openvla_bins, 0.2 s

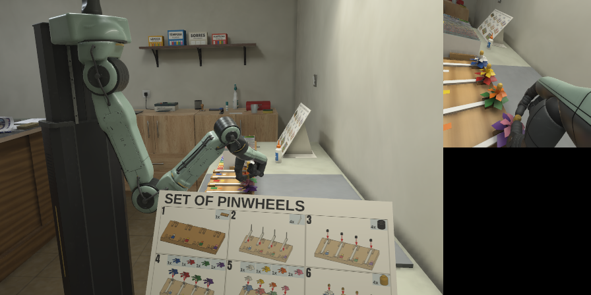R 98 120 1288, -4 91 42, 82 -22 54, 2, tips 23 40 127, 25 69 129, 8 54 75, -14 51 67. Base. Camera 498, -2 -97 -22

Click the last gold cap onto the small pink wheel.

128 128 128 128 129 128 6 129 127 128 128 129 128 128 128 128 128 128 128 128 128 128
